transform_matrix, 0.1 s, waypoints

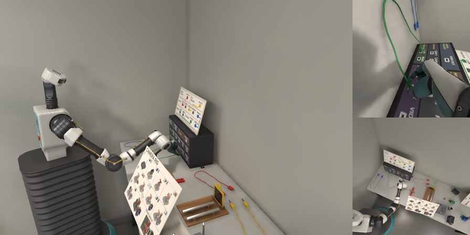R 671 -360 53, 65 -22 -73, 34 94 2, 3, tips 14 34 124, 17 58 126, 7 45 62, -10 43 56, -22 42 51. Base. Camera -176 -1496 824, 56 76 -33, 80 -60 -2
matrix: -0.684 0.337 0.647 0.671 0.256 0.941 -0.220 -0.360 -0.683 0.015 -0.730 0.053; gripper: 0.003; thumb: 0.014 0.034 0.124; index: 0.017 0.058 0.126; middle: 0.007 0.045 0.062; ring: -0.010 0.043 0.056; little: -0.022 0.042 0.051
base: 0.000 0.000 0.000

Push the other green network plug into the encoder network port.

matrix: -0.694 0.303 0.653 0.676 0.232 0.953 -0.196 -0.362 -0.682 0.015 -0.732 0.053; gripper: 0.000; thumb: 0.017 0.047 0.120; index: 0.019 0.045 0.121; middle: 0.006 0.044 0.064; ring: -0.011 0.043 0.056; little: -0.021 0.042 0.051
base: 0.000 0.000 0.001
